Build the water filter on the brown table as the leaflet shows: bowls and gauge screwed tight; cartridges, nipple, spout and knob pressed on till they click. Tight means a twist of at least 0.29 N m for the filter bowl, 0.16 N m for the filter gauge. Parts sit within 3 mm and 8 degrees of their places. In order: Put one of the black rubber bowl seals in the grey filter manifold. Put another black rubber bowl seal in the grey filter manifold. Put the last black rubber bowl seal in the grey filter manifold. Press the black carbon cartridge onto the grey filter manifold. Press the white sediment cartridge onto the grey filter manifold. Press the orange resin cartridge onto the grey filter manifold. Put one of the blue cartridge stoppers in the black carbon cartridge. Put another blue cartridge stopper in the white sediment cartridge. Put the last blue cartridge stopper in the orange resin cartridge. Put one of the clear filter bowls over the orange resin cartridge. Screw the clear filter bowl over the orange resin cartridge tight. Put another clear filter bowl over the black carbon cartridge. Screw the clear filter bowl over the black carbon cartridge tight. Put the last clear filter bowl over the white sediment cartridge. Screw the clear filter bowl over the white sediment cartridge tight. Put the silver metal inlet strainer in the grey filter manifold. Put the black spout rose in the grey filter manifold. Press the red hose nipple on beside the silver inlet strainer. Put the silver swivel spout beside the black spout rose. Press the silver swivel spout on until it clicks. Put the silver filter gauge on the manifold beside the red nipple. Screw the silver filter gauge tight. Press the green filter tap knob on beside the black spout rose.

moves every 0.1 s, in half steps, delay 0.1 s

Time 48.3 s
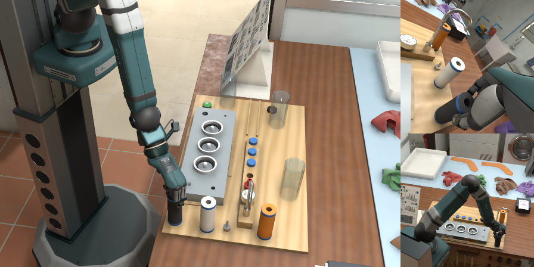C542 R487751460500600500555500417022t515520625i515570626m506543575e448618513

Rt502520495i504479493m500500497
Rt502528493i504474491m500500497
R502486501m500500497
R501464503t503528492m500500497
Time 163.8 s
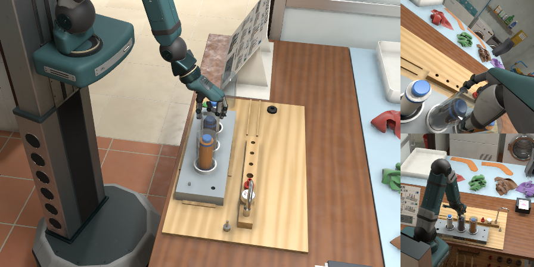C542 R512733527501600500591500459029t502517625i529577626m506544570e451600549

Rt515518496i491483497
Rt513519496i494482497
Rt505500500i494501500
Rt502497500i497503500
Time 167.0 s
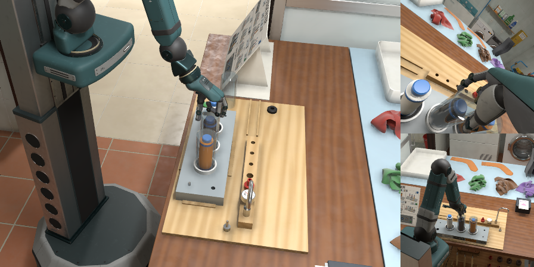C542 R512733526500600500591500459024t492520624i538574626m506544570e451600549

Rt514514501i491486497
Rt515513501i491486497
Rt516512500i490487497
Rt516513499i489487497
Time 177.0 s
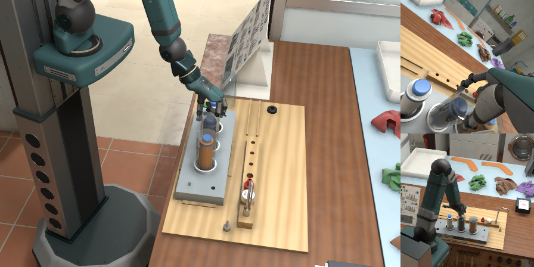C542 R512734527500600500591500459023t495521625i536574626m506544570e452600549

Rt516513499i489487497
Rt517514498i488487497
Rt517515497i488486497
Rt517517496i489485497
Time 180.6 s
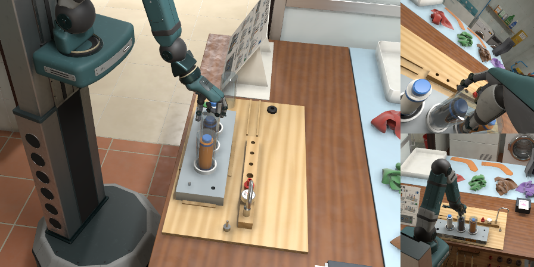C542 R512734527500600500591500459024t492520624i537574625m506544570e452600549

Rt514514501i491486497
Rt515513500
Rt516512500i489487497
Rt516513499i488487497
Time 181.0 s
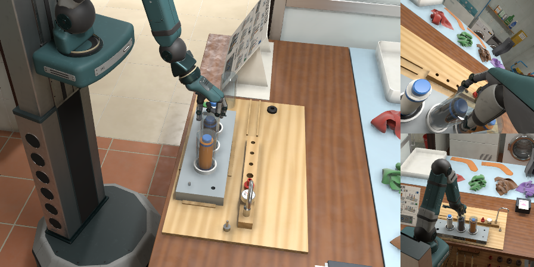C542 R512734526501600500591500459024t497520625i535574626m506544570e452600549

Rt517514498i488487497
Rt517515497i489486497
Rt516517496i490484497
Rt514518496i492483497
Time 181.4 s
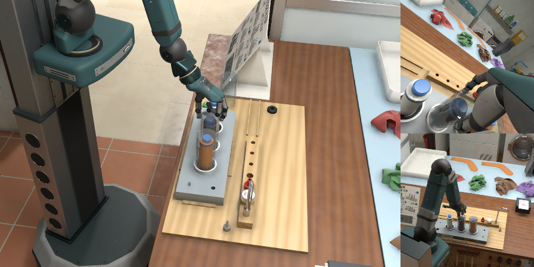C542 R512734526500600500591500459032t508515625i522580626m506544570e452600549

Rt511519496i494482497
Rt504499500i496501500
Rt501496499i498504500
Rt498495499i501504500
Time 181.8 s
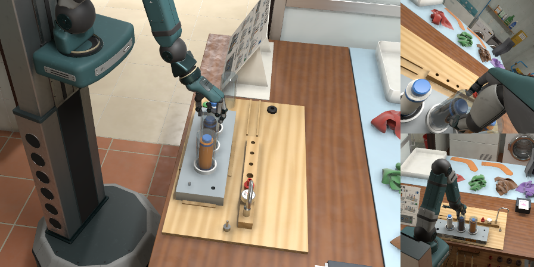C542 R512734526501600500591499459035t518514625i513582625m506544570e452601549

R500500500t491497500i508502500
Rt482502500i518498500
Rt477507500i523493500
Rt481510499i518491500
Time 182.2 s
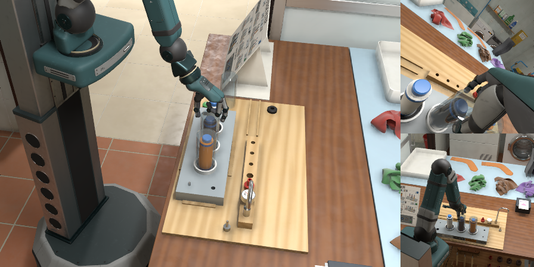C542 R512734527500600500591500459038t505511624i525584626m506544570e452600549

Rt493512500i508489500
Rt505516501i497485499
Rt511519501i491482498
Rt515514501i491486497
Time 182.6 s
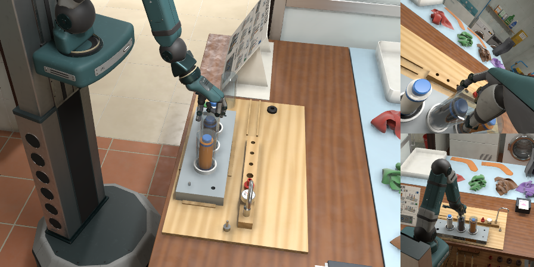C542 R512734527500600500591500459023t493521624i538573626m506544570e452600549

Ri491487497
Rt515513500i489487497
Rt516513499i489487497
Rt516514498i488487497
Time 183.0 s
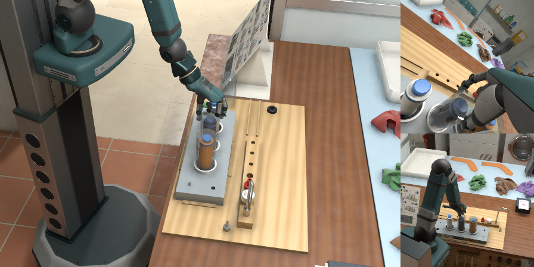C542 R512734527501600500591500459026t498519625i533575626m506544570e452600549

Rt517515497i489486497
Rt517517497i489485497
R498500499t515518496i491484497
Rt513519496i493482497
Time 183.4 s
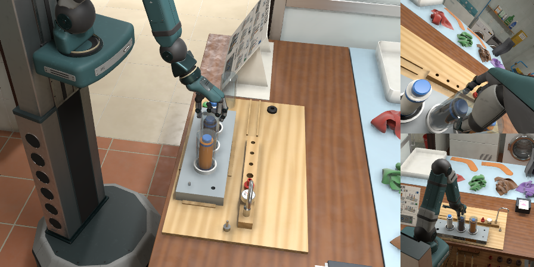C542 R512734527501600500591499459033t511515625i520580626m506544570e452601549

Rt505500500i495501500
Rt502497500i497503500
Rt500496500i499504500
Rt495497500i505503500
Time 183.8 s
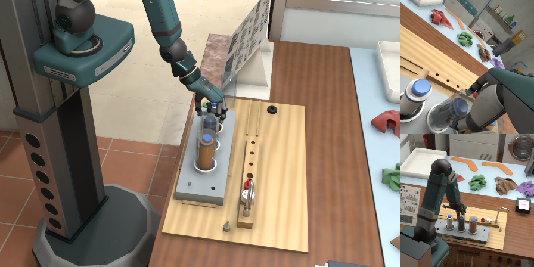C542 R512734527501600500591499459036t518513625i513583626m506544570e452601549

Rt485500500i514500500
Rt478505500i522495500
Rt478509499i521491500
Rt488511499i512490500
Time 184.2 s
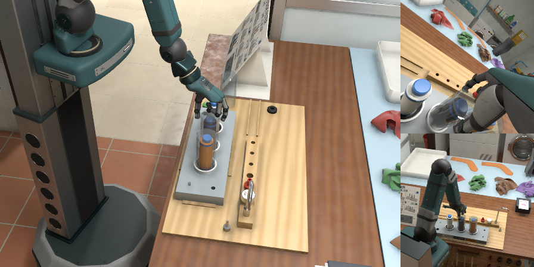C542 R512734526500600500591500459036t500513625i531582626m506544570e452600549

Rt500514500i500487499
Rt509518501i492483498
Rt512519500i491483497
Rt514514501i491486497
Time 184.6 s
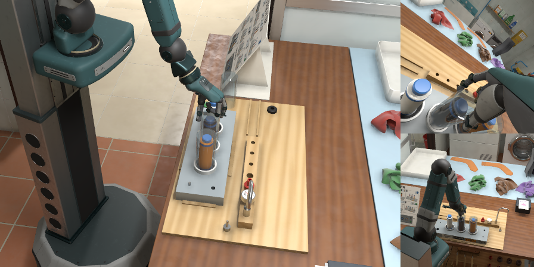C542 R512734527500600500591500459023t493521624i537573626m506544570e452600549

Rt515513500i490486497
Rt516512500i489487497
Rt516513499i488487497
Rt517514498i488486497
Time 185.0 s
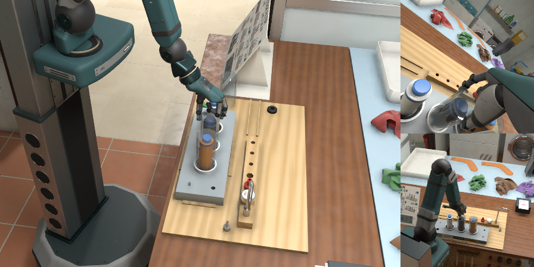C542 R512734527501600500591499459026t499519625i532576626m506544570e452601549

Rt517515497i488485497
Rt516517496i490484497
Rt514519496i493483497
Ri496482497
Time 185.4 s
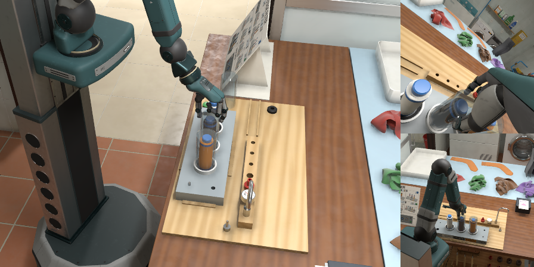C542 R512734526500600500591500459033t513514625i517580626m506544570e452601549

Rt503498500i497502500
Rt501495499i499505500
Rt497496499i502504500
Rt489498500i510501500
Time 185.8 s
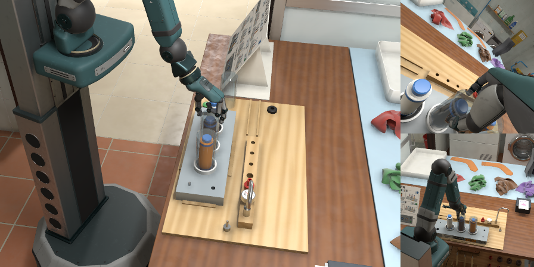C542 R512734527500600500591500459039t517511624i513585626m506544570e452600549

Rt480503500i519497500
Rt477508500i522492500
Rt483510499i516491500
Rt495513500i505488500
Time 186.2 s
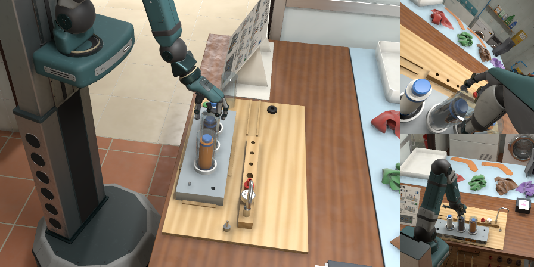C542 R512734526500600500591500459030t493516624i537578626m506544570e452600549

Rt506517501i495485498
Rt512519501i491482497
Rt515514501i491486497
Rt515513501i490486497
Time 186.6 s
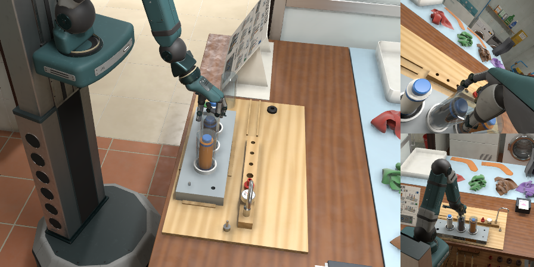C542 R512734526500600500591500459023t493521624i537573626m506544570e452600549

Rt515513500i489487497
Rt516513499i489487497
Rt517514498i489486497
Rt517515497i489485497
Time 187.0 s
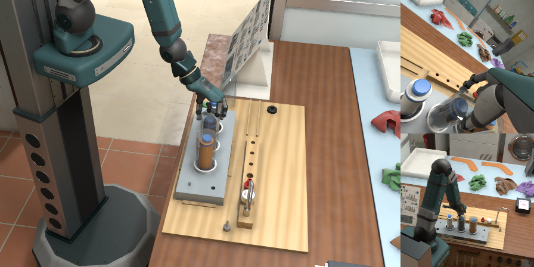C542 R512734527501600500591500459028t501518625i530577626m506544570e452601549

Rt516516497i489484497
Rt515518496i491483497
Rt512519496i494482497
Rt505500499i496501500
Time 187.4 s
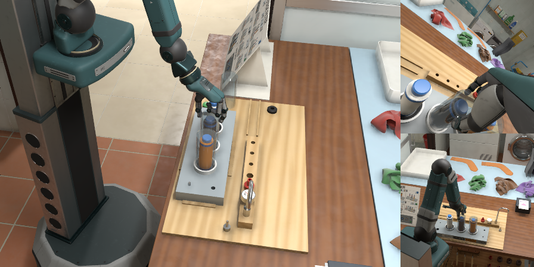C542 R512734526501600500591500459033t514514625i516581626m506544570e452601549

Rt502496500i498504500
Rt500496500i500504500
R498500499t493497500i506502500
Rt484501500i516499500
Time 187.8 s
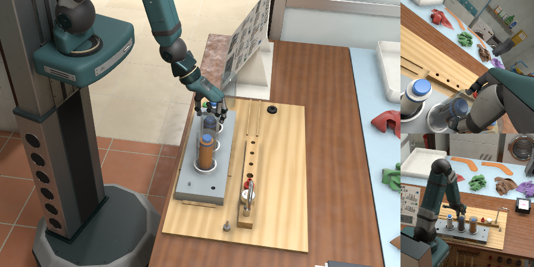C542 R512734527500600500591500459039t517511625i513585626m506544570e452601549

Rt477506500i522494500
Rt479509499i520491500
Rt490511499i510489500
Rt503516500i499486499
